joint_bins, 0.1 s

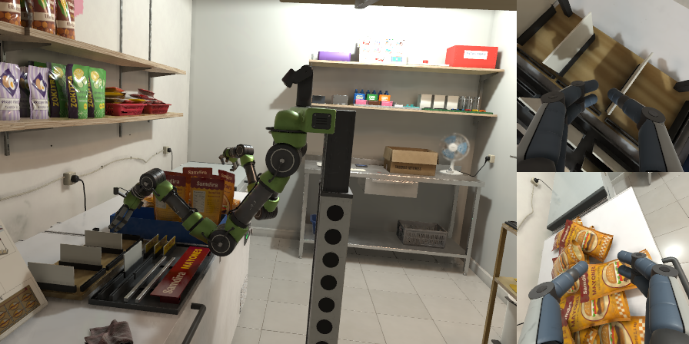R joints 50 20 127 12 -70 131, 450 -681 1104, 25 -74 -63, -90 6 -42, 42, tips 0 -30 146, 12 29 147, -12 29 147. L joints -3 26 105 14 -84 116, 705 217 985, 46 35 -81, 54 -84 -5, 13, tips 0 16 145, 12 -15 146, -12 -15 146. Torso joints 548. Base. Camera 14 1624 1477, 11 -98 -17, -99 -12 6

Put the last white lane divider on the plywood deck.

128 128 128 128 128 128 86 128 128 128 128 128 128 128 128 128 124 125 132 109 128 146 26 128 128 128 128 128 128 128 128 128 128 128 128 128
